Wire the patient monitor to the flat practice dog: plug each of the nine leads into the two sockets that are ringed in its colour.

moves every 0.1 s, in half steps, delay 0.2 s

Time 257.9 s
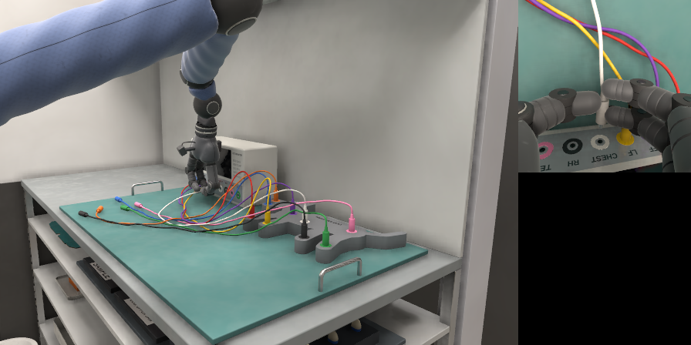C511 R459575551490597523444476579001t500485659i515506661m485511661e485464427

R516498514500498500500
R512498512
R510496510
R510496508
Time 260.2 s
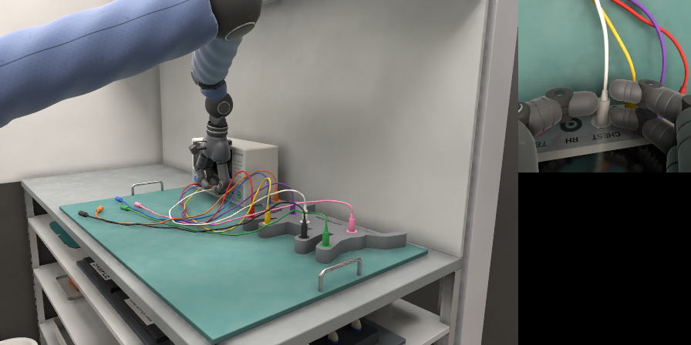C511 R466575556490597523443476578017t500479658i515518659m485519660e484466430

Rt500501500
R496498498
hold
R496494498e498498500
R494486496e498492496
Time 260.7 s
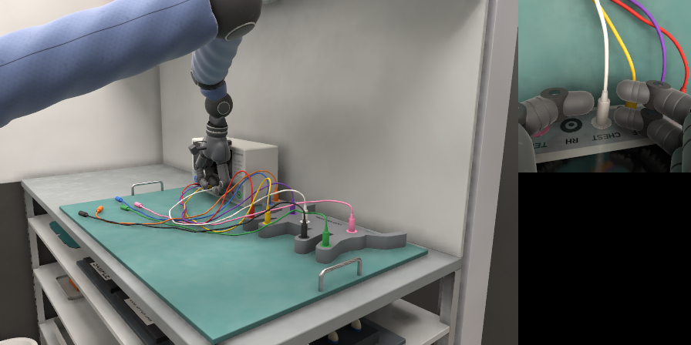C511 R466575556490597523443476578020t500478658i515521659m485521660e484466430

R484474488500494498500
R472466478500486498500
R449464467500472496500
R425466457500460494500e490468482
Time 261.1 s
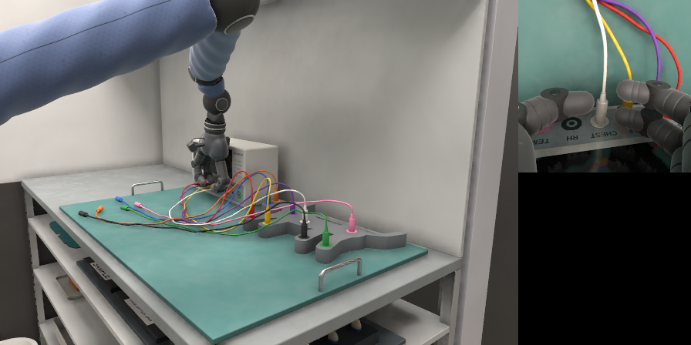C511 R463571554490597522439476576020t500478658i515521659m485521660e483462427

R401476448500450490500e484462486
R385486442500442490500e482464492
R377496438498438490500e482468500
R375502438498438490500e480470508
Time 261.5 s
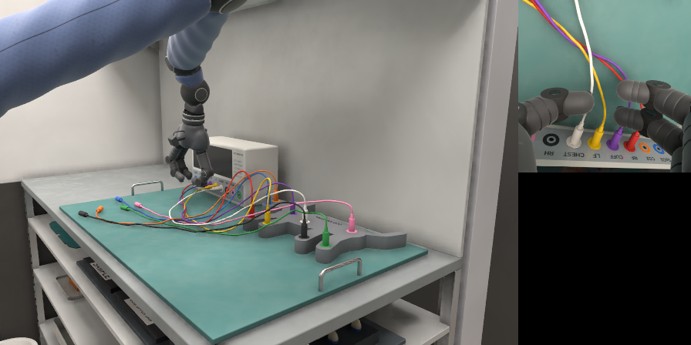C511 R444566543489598519416481550020t500478658i515521659m485521660e480454424

R375504438498436490500e478470514
R375504438498436492500e476472520
R373504436498436492500e470470526
R377506438498438490500e467470533
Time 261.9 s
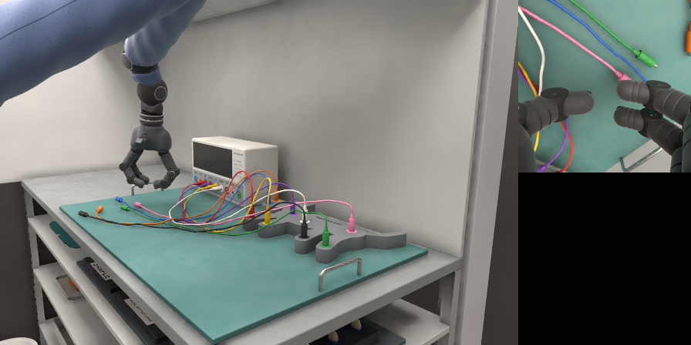C511 R418567530490599514401489507020t500478658i515521659m485521660e475446426

R383510442498438490500e463472541
R395516448498438492500e463476547
R419522461498446492500e469486547
R444528473498454494500e477498542
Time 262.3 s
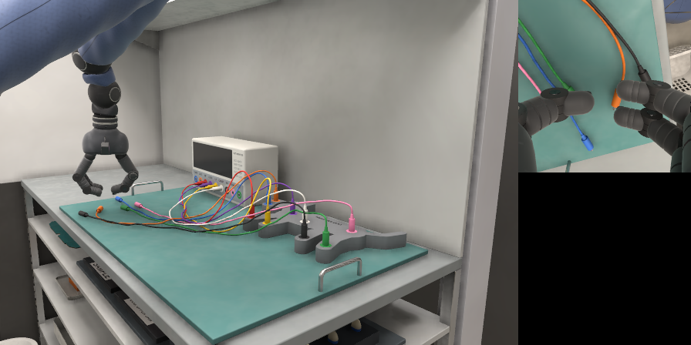C511 R394570517493599509407497463020t500478658i515521659m485521660e466439435

R468526485498466496500
R486520494500480498500
R496510498500492500500
hold
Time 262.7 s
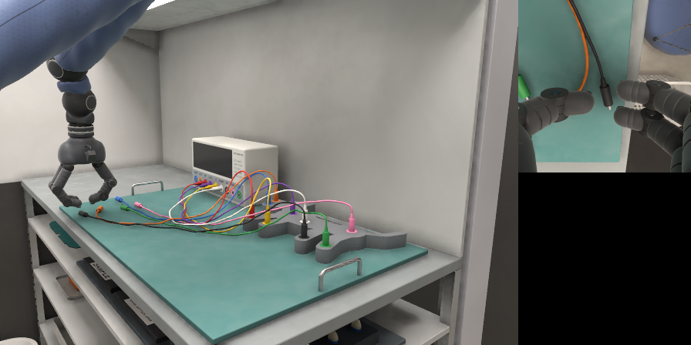C511 R387576514495600507420500441020t500478658i515521659m485521660e462439442

hold
hold
R496508502
R496520502
R496526500
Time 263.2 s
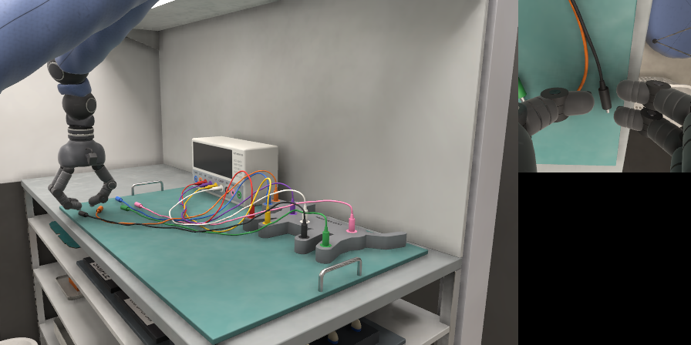C511 R387576514495600506420500440020t500478658i515521659m485521660e462440443

R496524500
R498518500
R498512500
Re498502504
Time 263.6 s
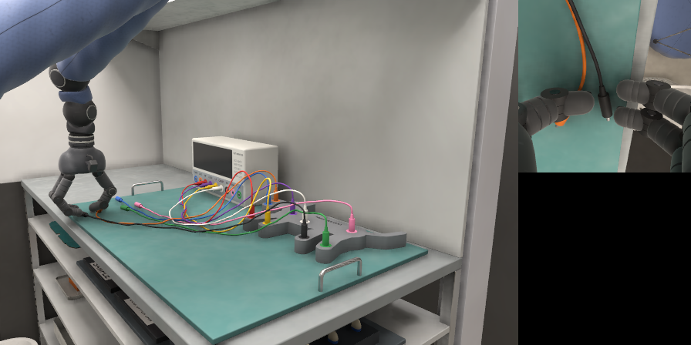C511 R387582514495600506420500440020t500478658i515521659m485521660e463443446

R496502498
hold
hold
R498498500i500500501
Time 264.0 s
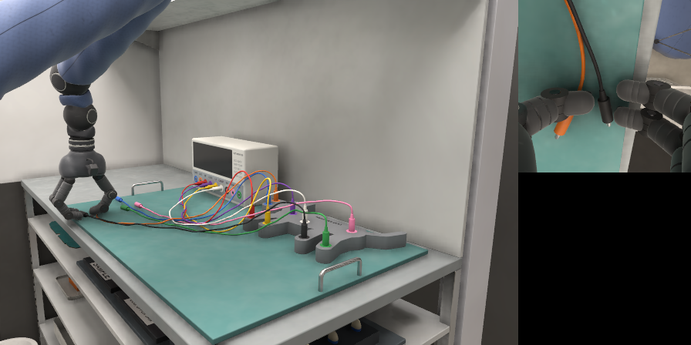C511 R387583514495600507420500440020t500478658i515521659m485521660e463443447

Rt500500501
Rt500502500i500498500m500498500
R498500500t500505500i500495500m500495500
R498502500
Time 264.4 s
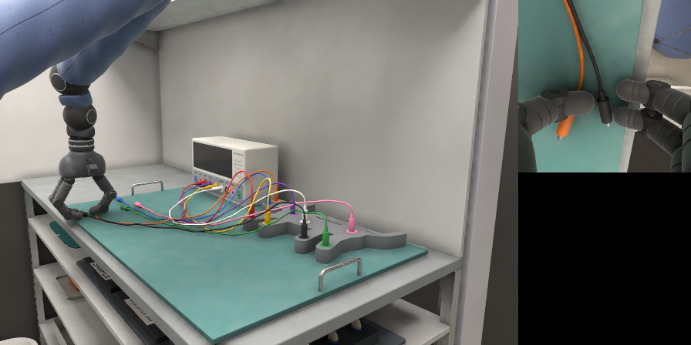C511 R387583514495600506420500440020t500478658i515520660m485521660e463443446

Rt500504500i500496500m500495500
Rt500503500i500496500m500495500
Rt500498500i500496501m500501500
Ri500496501m500501500
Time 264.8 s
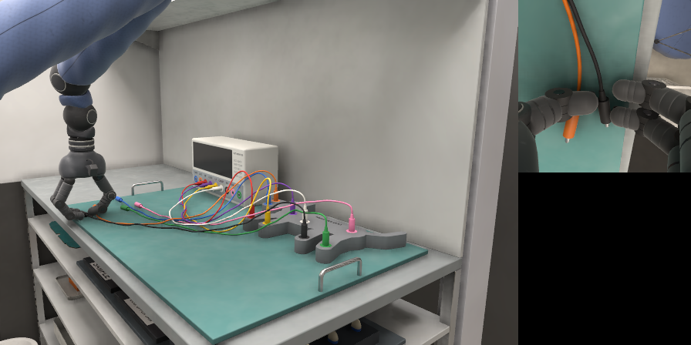C511 R387583514495600506420500440011t500482659i515516659m485516660e463443447

Ri500496501
Ri500495500
Ri500495500
Ri500495500
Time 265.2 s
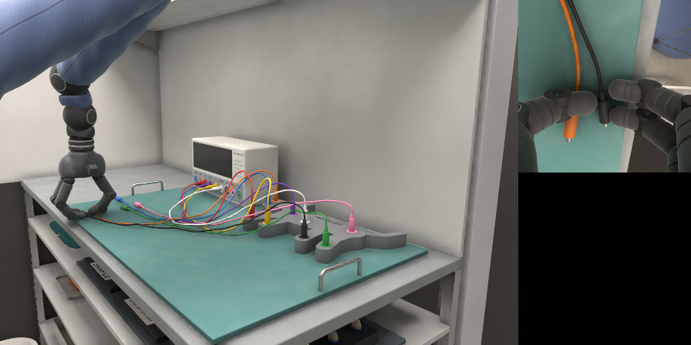C511 R387583514495600506420500440011t500481658i515512660m485516660e463443447

Ri500496501
Ri500496501
Ri500496501
Rt500504499i500498499m500497499
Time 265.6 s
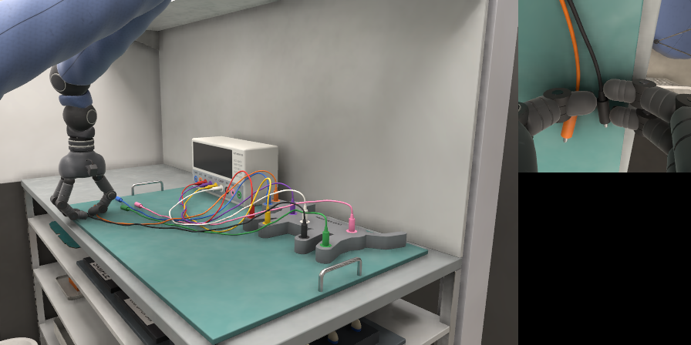C511 R387583514495600506420500440009t500480658i515507660m485516660e463443447

Rt500512495i500493496m500491496
Rt500518490i500488492m500486493
Rt500519489i500486491m500484492
Ri500485491
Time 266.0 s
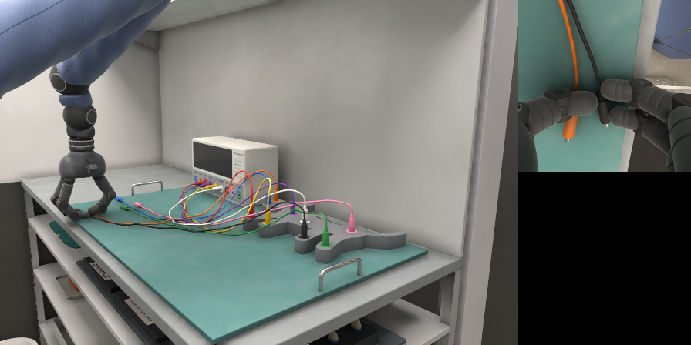C511 R387583514495600506420500440004t500484658i515505659m485515660e463443447

Rt500518490
R498492500m500484491
R500484500t500518489
R512468506500508500500t500517490m500485492
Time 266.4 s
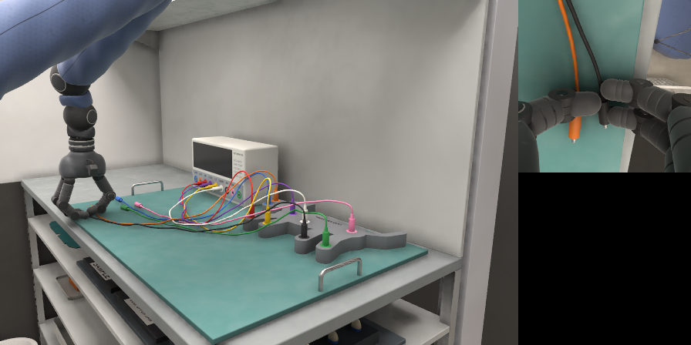C511 R387583514495600506420500440002t500485658i515505659m485514660e463443446

R530456512500520502500t500514492i500487493m500488494
R560450523500536506500t500513492
R589452533500550508500i500487493e543508427
R609466540500560510500t500514492e545520431
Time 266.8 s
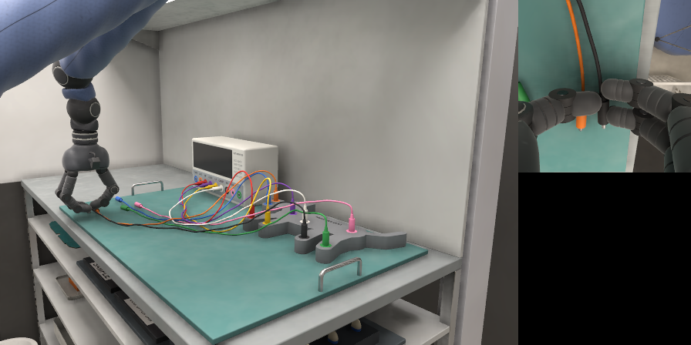C511 R392576516494600507414499448002t500485658i515506660m485513660e466441438

R619480546500566510500t500516491i500486492m500487493e547532439
R625492550500570510500t500518489i500484490m500485492e547544451
R629498550500570510500t500519488i500482489m500484491e543546459
R631502550500570510500t500519487e539546465
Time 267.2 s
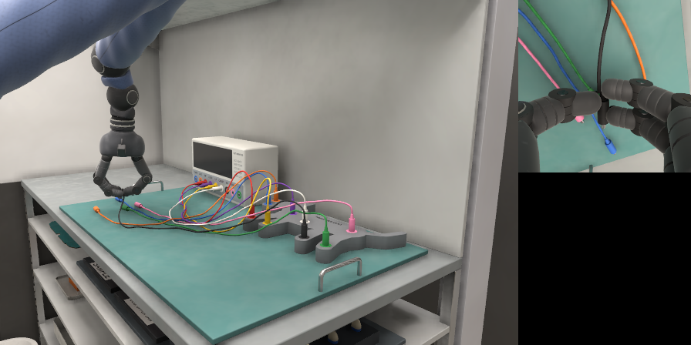C511 R416570525490599511401491490002t500485659i515506661m485513660e476447425

R627502548502570510500m500484490e534544473
R621504548502572510500t500520487e530546484
R607508546500568508500e526546494
R585512543500562508500e520544504
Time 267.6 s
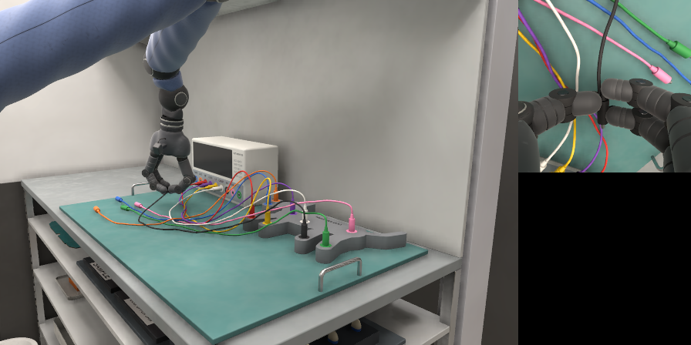C511 R444571535487598516411482541001t500485659i515506661m485512660e483456419

R563514537502554506500e516536506
R538510525502538504500
R518506514502524502500
R504502506t500519488m500485491
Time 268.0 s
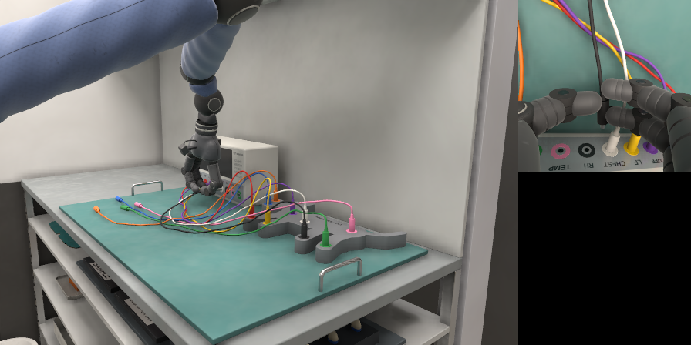C511 R462574544489597521437476574001t500485659i515506661m485512660e486463419

R498500502500504498500t500515490i500485491m500487493
Rt500515491i500486492m500488494
hold
Rm500488493
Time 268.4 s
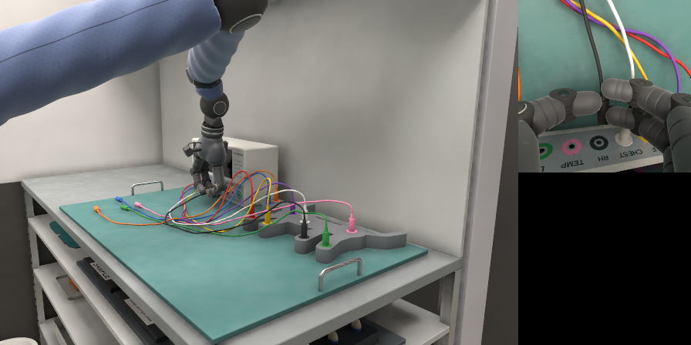C511 R464575545490597522444476579001t500485659i515506661m485512660e487464420

R500496500
R506498502
R512500506500502500500
R518500512
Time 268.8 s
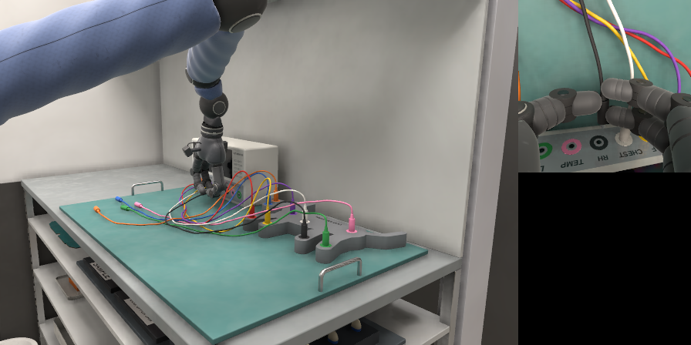C511 R464575545490597522443476579001t500485659i515506661m485512661e487464420

R520498514
R516498512
R510496510
R510494508
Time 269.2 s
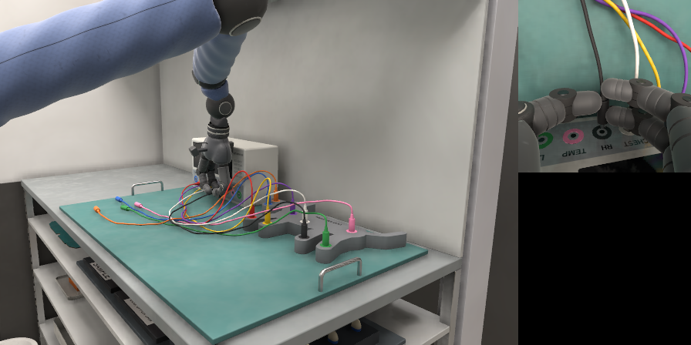C511 R469575548490597522444476579001t500485659i515506661m485512661e487465422

R510494508
R512492508t500517489i500484490m500486492
R512492508t500519487i500483489m500485491
R510494508t500521486i500481488m500483490
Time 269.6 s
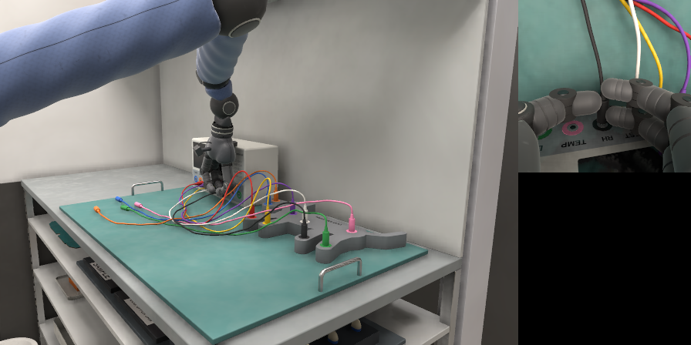C511 R470575549490597522444476579001t500485660i515506661m485512661e486465423

hold
R500496502
R498496500
R496496500
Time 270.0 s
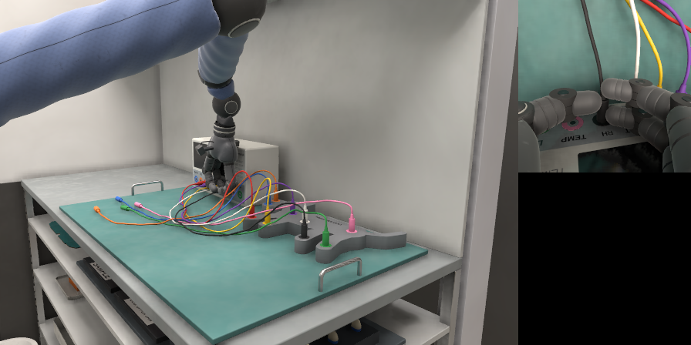C511 R472574550490597522444476579001t500485660i515506662m485512661e486465423

hold
Rt500518488i500484490m500485491
Rt500516489i500486491m500487492
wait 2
Rt500514491i500488492m500489493
R496498500t500506495i500499496m500497496e500500500
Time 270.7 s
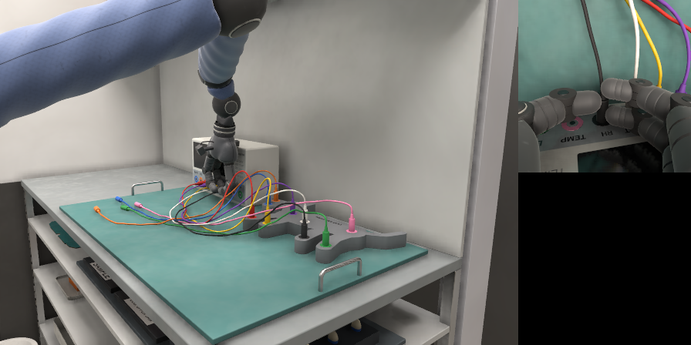C511 R472574550490597522444476579001t500485660i515506662m485512661e486465423

Rt500496499i500511498m500505498e500502502
Rt500493500i500513498m500508499
Rt500492500i500514499m500509500
Ri500508501m500506501
Rt500498500i500503501
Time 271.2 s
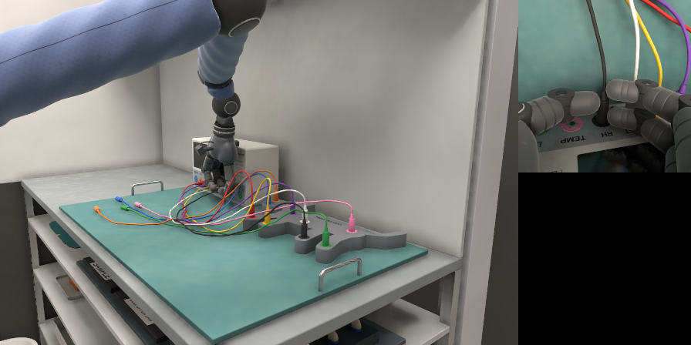C511 R471575550490597522444476579013t500481659i515515659m485517659e486465423

Rm500500501
R498498498t500501500m500499500
R496498498
R496496498
R496490498
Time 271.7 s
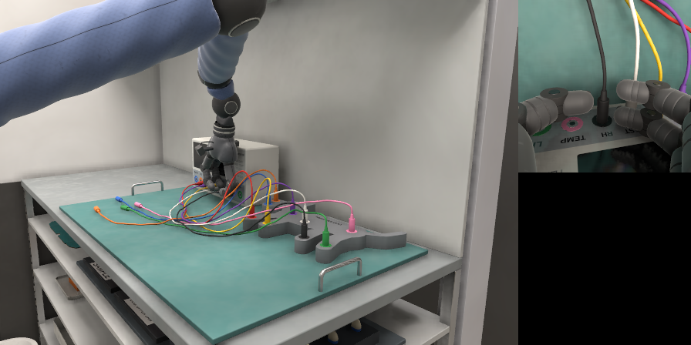C511 R471575550490597522444476579020t500478659i515521660m485520660e486465423

R492482492500498500500
R482472486500492498500
R464464477500482496500e492474486
R439462469500470494500e488466484
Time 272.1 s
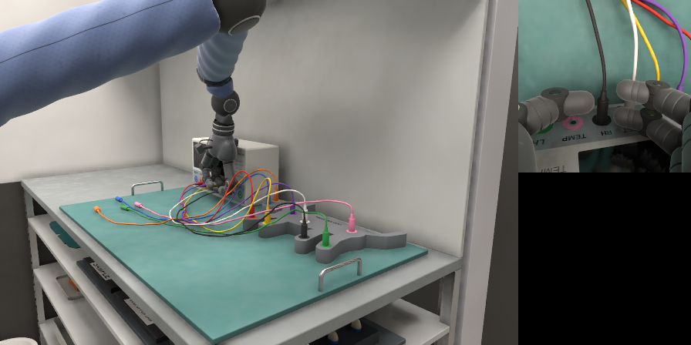C511 R470572548490597522442476578020t500478659i515521660m485520660e486463421

R413470463500458492500e486466490
R393482462498448492500e484468500
R379492462498444490500e480470512
R373500464498442490500e478472522
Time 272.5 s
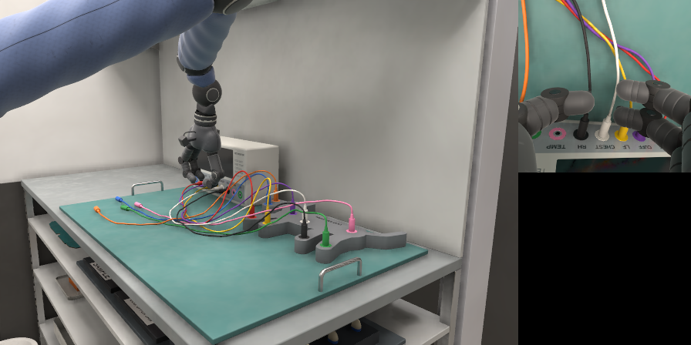C511 R454566541490598520421480558020t500478659i515521660m485520660e483455419

R371504464498440490500e474470530
R371506464498440490500e471470536
R369506464498440490500e467472543
R369504464498440492500e461470549
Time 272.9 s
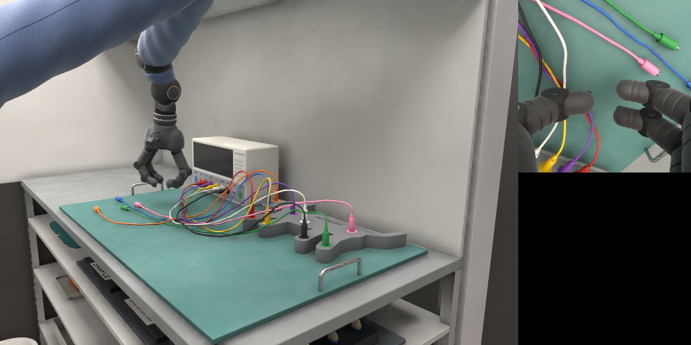C511 R427567533491599514403488520020t500478659i515521660m485520660e476448425

R377508468498440492500e459472553
R387514470498440490500e457478559
R406522476498446492500e461486557
R432526481498454494500
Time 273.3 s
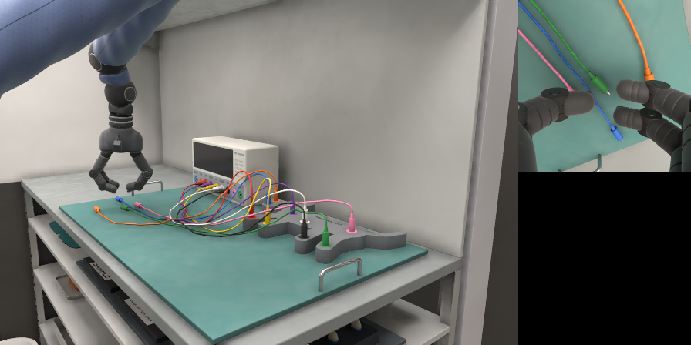C511 R402570526494599510403496476020t500478659i515521660m485520660e467441436

R458526489500464496500
R480522494500474496500
R494512498500486498500
R498504500
